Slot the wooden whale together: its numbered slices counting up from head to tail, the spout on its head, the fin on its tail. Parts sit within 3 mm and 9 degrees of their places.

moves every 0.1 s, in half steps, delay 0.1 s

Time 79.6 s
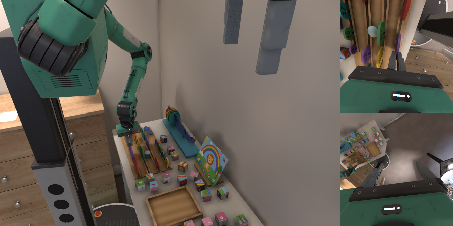C531 R524522330500600500511500401110e490461417 L444699504499600499407499464005e458600585

L499472499500498500500
L501456501500490500500
L507442507500482500500
L516428518500472500500e492460537
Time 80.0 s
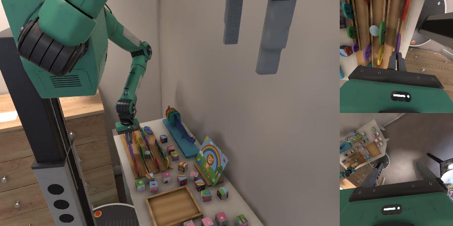C531 R524522330500600500511500401110e490461417 L444693504499600499408499461005e458598587

L526420528500466500500e489450545
L537424539500462500500e482442552
L546434548500462500500e476438553
L551444553500462500500e474434550
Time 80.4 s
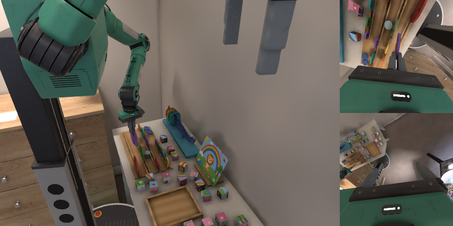C531 R524522330500600500511500401110e490461417 L450678510499600499419499441005e455588597

L554452556500462500500e471438544
L556460557501462499500e472442540
L556466557501462499500
L556472557500462500500
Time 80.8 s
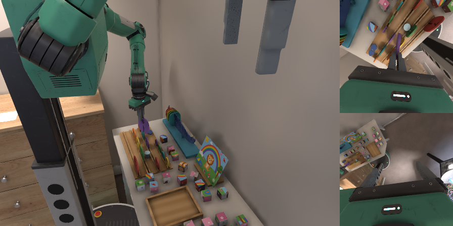C531 R524522330500600500511500401110e490461417 L462668522500600499438499421005e449575606

L556476557500462500500
L556480557500462500500
L554484556501462499500
L554486556501462499500
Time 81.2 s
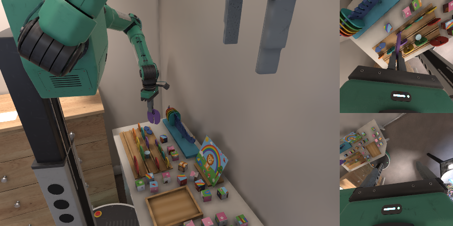C531 R524522330500600500511500401110e490461416 L474663534500600499462499407005e442566612

L553488555501462499500
L553490555500462500500
L553494555500462500500
L551498553501462499500e503486503
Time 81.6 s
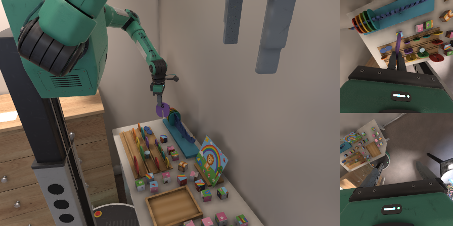C531 R524522331500600500511500401110e490461417 L487660548500600499493499400005e438560615

L550500552501462499500
L549504550501462499500
L546508548500464500500
L536514538500470500500
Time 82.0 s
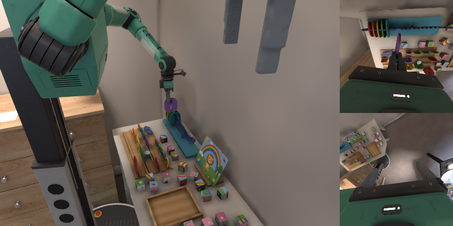C531 R524522331500600500511500401110e490461417 L497661557500600499517499402005e439559615

L523520525501476499500
L511524511501486499500
L503524503
L499514499
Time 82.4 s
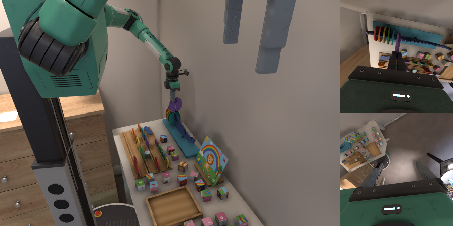C531 R524522331500600500511500401110e490461417 L503666564501600499535499406005e441561614

hold
L497498497
hold
L497500497
L499510499
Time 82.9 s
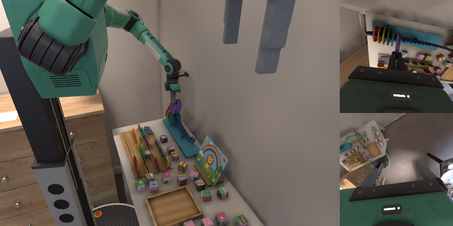C531 R524522331500600500511500401110e490461417 L503668563501600499535499406005e441562613

L499522499
L499536499
L499544496
L496548499
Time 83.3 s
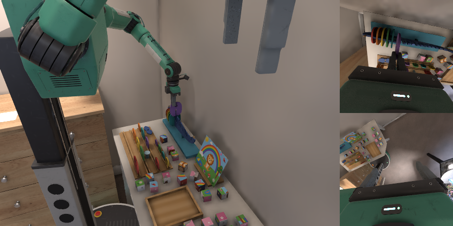C531 R524522330500600500511500401110e490461417 L503673563501600499534499406005e442564613

L496546499e521520487
L496534499
L499520499
L499510499
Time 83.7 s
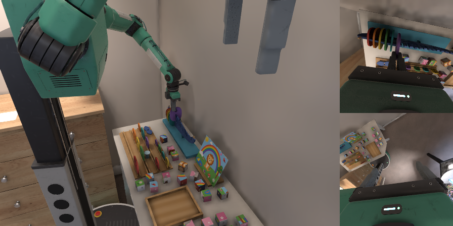C531 R524522331500600500511500401110e490461417 L503681563501600499534499406005e445568610

L500506500
L499506499
L497506497
hold
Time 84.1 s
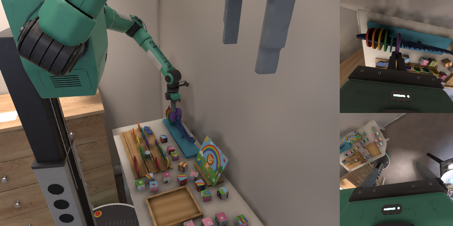C531 R524522330500600500511500401110e490461417 L503682563501600500535499406005e446569610

hold
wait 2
L499510499
L499520499
L499528499
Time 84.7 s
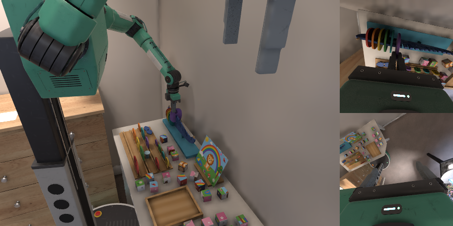C531 R524522330500600500511500401110e490461417 L503683563501600500534499406005e446569610

L499534499499500501500
L499536499
L497534497
L497524497
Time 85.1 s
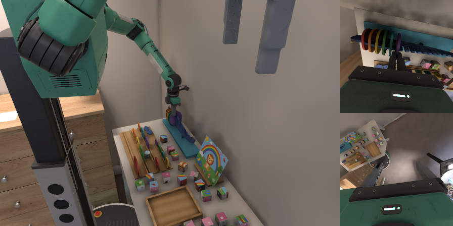C531 R524522330500600500511500401110e490461417 L503690563500600499535499406005e448573608

L497516497
hold
hold
hold
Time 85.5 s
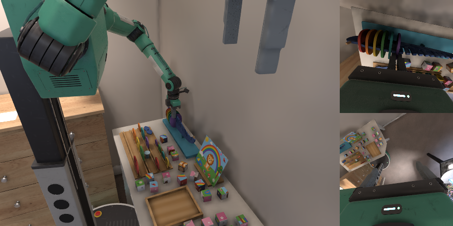C531 R524522330500600500511500401110e490461417 L503693563500600499535499406005e448575607

hold
L497504497
L497502497499500501510
L497500497499500501507
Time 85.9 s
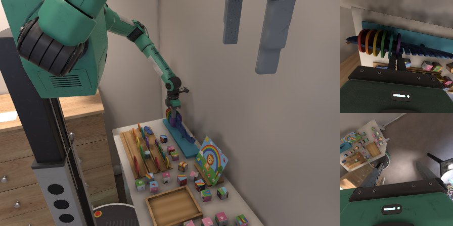C531 R524522330500600500511500401110e490461417 L503693563500600499535499406005e448575607

hold
hold
L499494499
L499484499
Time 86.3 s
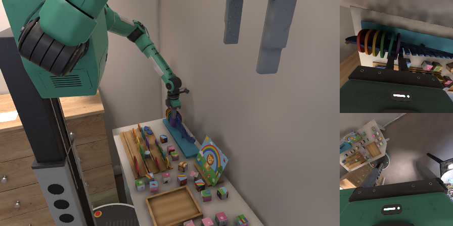C531 R524522331500600500511500401110e490461416 L503693563500600499535499406012e449575607

L499470499
L497450497500502500500
L496436490500506500500
L486440472500518500500e496470513
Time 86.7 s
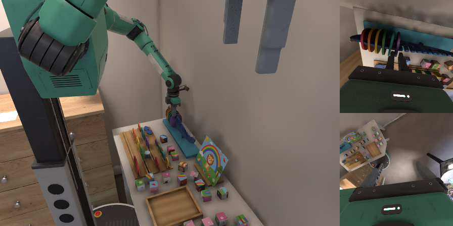C531 R524522331500600500511500401110e490461417 L503687563500600499534499406012e447572608

L471454449500530500500
L461470434500536500500
L455480425500538500503
L453488420500540500500
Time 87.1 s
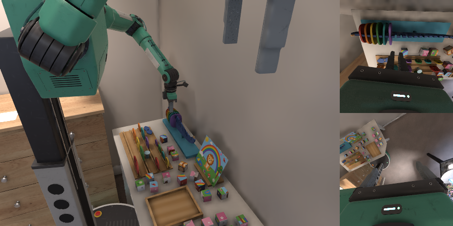C531 R524522331500600500511500401110e490461417 L498677554500600499516499401012e446568610

L453494420500540500500
L453498420500538500500
L453500420500538500505e534524477
L453502420500540500500
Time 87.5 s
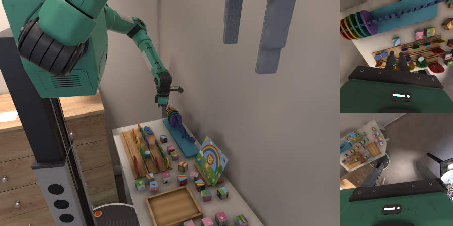C531 R524522331500600500511500401110e490461417 L487676536500600499485499401020e451573606

L454504421500540500500
L451506421500540500500
L454508421500538500505
L454510421500538500500e543540453
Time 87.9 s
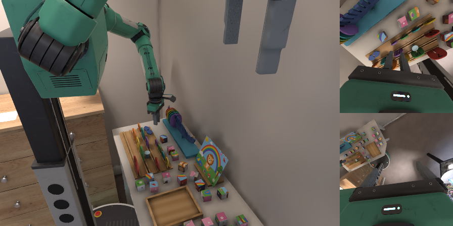C531 R524522330500600500511500401110e490461417 L479677521500600499460499408020e456578601

L454510421500540500500e545540449
L454512421500540500500e543542444
L453514423499540501500e540546439
L454518424500538500500e540544436
